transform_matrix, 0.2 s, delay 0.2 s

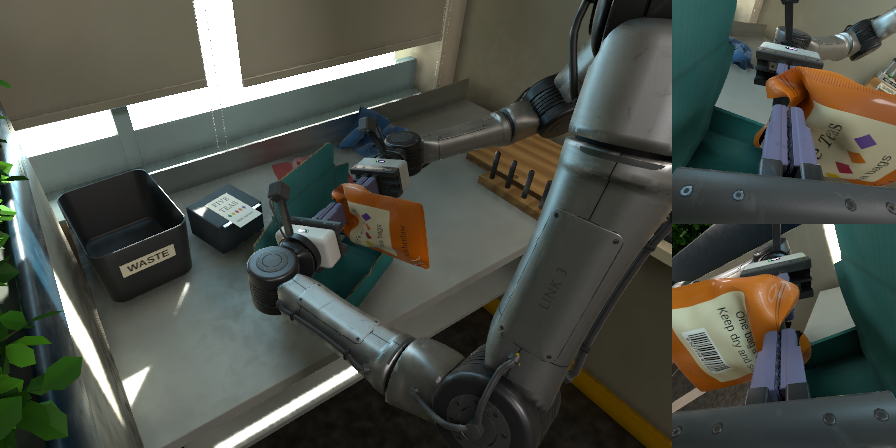R 387 79 191, -2 100 -1, 96 2 -26, 2. L 386 157 200, 8 -100 -1, -96 -8 26, 2. Camera 46 661 683, 43 -64 -64, -83 -56 1
right matrix: 0.264 0.964 -0.023 0.387 0.019 0.018 1.000 0.079 0.964 -0.264 -0.013 0.191; gripper: 0.002
left matrix: 0.260 -0.962 0.080 0.386 0.007 -0.081 -0.997 0.157 0.966 0.260 -0.014 0.200; gripper: 0.002

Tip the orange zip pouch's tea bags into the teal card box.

right matrix: 0.631 0.774 0.057 0.397 0.034 -0.101 0.994 0.079 0.775 -0.625 -0.090 0.176; gripper: 0.000
left matrix: 0.622 -0.767 0.160 0.398 0.027 -0.184 -0.983 0.158 0.783 0.615 -0.094 0.184; gripper: 0.000
